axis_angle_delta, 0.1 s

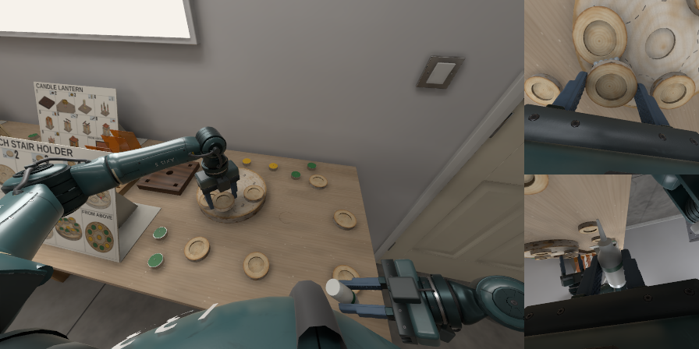R 258 -113 124, 0 86 -50, -100 -1 0, 28. L 478 219 71, 0 -1 -100, 71 -71 0, 69. Base. Head 12 42. Camera 111 17 540, 72 15 -67, 20 -98 0

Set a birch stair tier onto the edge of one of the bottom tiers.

right position: 0.0 0.0 0.0; gripper: 0.0
left position: 0.0 0.0 -0.5; rotation: -0.53 -0.84 0.05 0.1; gripper: 5.5
base: 0.0 0.0 0.0
